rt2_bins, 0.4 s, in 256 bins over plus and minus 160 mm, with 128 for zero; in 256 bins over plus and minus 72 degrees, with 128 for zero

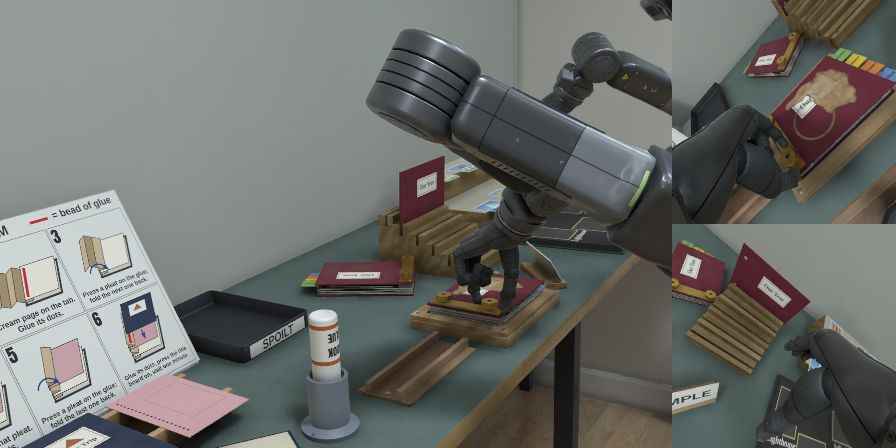R 457 -323 187, 0 0 -100, 100 0 0, 96, tips 15 -12 123, 21 106 124, 4 106 125, -13 107 122, -28 104 102. L 378 53 61, -1 0 -100, -97 23 1, 19, tips 15 -23 124, 15 -71 125, 6 -43 73, -10 -41 64, -22 -39 57. Base. Camera -94 1082 495, 57 -78 -26, -82 -57 -6

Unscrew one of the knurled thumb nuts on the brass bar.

0 128 128 128 128 128 128 0 128 128 128 128 128 128 128 128 128 128 128 128 128 128 128 128 128 127 128 128 67 204 128 128 128 128 128 128 128 128 129 128 129 129 128 128 129 128 128 128
